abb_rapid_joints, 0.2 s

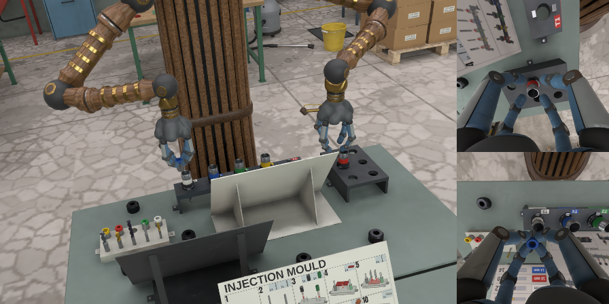R joints 74 56 -113 135 50 -100 20, 425 -217 1031, 1 0 -100, 71 71 1, 19, tips 0 -20 177, 19 0 177, 0 18 176, -20 0 177. L joints 78 72 -117 124 59 -79 85, 476 345 998, 0 0 -100, -85 -52 0, 50, tips 0 35 179, 34 0 179, 0 -35 179, -34 0 179. Torso joints 559. Base. Camera 1788 -272 1884, -84 14 -53, 23 97 -10
T_ROB_R: MoveAbsJ [74.1,55.5,-113.4,135.2,49.6,-99.6,19.7], vmax, fine, tool0;
T_ROB_R: g_MoveTo 19.2;
T_ROB_R: Set_thumb [0.0,-20.4,177.0];
T_ROB_R: Set_index [19.1,0.1,176.6];
T_ROB_R: Set_middle [0.4,18.4,176.3];
T_ROB_R: Set_ring [-19.5,0.3,176.9];
T_ROB_L: MoveAbsJ [77.7,72.5,-117.4,123.9,59.5,-78.7,84.9], vmax, fine, tool0;
T_ROB_L: g_MoveTo 49.6;
T_ROB_L: Set_thumb [0.0,34.6,178.8];
T_ROB_L: Set_index [34.1,-0.1,178.8];
T_ROB_L: Set_middle [0.0,-34.6,178.9];
T_ROB_L: Set_ring [-34.2,0.1,178.6];
Set_torso [559.0];
Set_base [0.0,0.0,0.0];

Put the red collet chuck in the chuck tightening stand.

T_ROB_R: MoveAbsJ [72.9,54.6,-113.7,135.7,49.2,-100.1,21.4], vmax, fine, tool0;
T_ROB_R: g_MoveTo 4.5;
T_ROB_R: Set_thumb [0.0,2.3,162.7];
T_ROB_R: Set_index [-13.3,0.0,154.2];
T_ROB_R: Set_middle [-0.4,-11.6,155.4];
T_ROB_R: Set_ring [13.5,-1.3,153.9];
T_ROB_L: MoveAbsJ [80.1,71.5,-116.3,122.0,59.8,-79.1,89.1], vmax, fine, tool0;
T_ROB_L: g_MoveTo 50.0;
T_ROB_L: Set_thumb [0.0,34.0,178.2];
T_ROB_L: Set_index [34.4,-0.1,179.0];
T_ROB_L: Set_middle [-0.1,-34.8,179.0];
T_ROB_L: Set_ring [-34.0,0.1,178.1];
